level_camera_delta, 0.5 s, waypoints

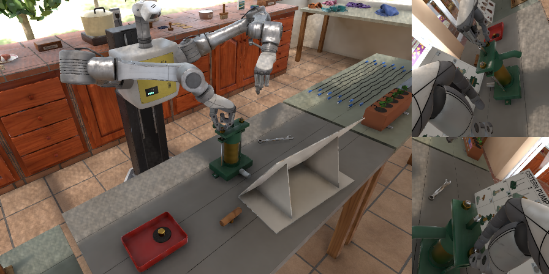R 45 544 847, -1 100 0, 99 1 12, 1, tips 17 38 134, 18 63 135, 7 48 71, -11 45 63. L 208 499 1066, 0 100 0, 34 0 94, 12, tips 15 -31 134, 16 -70 135, 7 -47 80, -11 -43 71. Base. Camera 765, -2 57 82, 100 3 0

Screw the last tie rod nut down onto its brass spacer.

R500500502499613500499t501514495i501489497m500501497r500502497 L500500500500500500501t500500500i500501500m500500499r500500500 B500500500
